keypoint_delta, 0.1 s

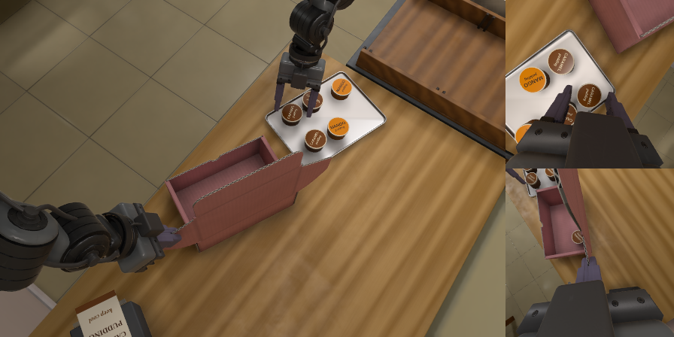R -126 732 195, 43 87 23, 47 0 -88, 2. L 114 867 543, -8 92 -38, -98 0 21, 65. Base. Camera 1721, 2 91 41, 100 -2 0

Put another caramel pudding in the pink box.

R500500500498500504502500496 L499518498 B500500500
